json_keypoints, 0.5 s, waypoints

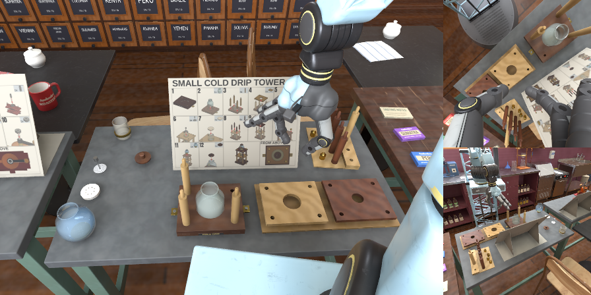R 492 51 274, 0 1 -100, 54 84 1, 33, tips 0 -29 176, 30 122 159, 0 27 178, -30 124 157. Camera -33 167 765, 70 9 -71, 13 -99 1
{"arm": {"points": [491.9, 49.5, 393.8, 477.4, 28.8, 273.5, 505.9, 73.3, 274.0], "thumb": [0.0, -29.2, 176.1], "index": [30.3, 122.1, 159.4], "middle": [0.0, 27.0, 178.2], "ring": [-30.3, 124.5, 156.9]}}

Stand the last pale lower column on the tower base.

{"arm": {"points": [631.6, -89.2, 395.3, 614.9, -109.3, 275.3, 647.3, -67.7, 275.3], "thumb": [0.0, -29.1, 176.1], "index": [30.3, 125.8, 155.8], "middle": [0.0, 26.9, 178.2], "ring": [-30.3, 124.6, 156.7]}}
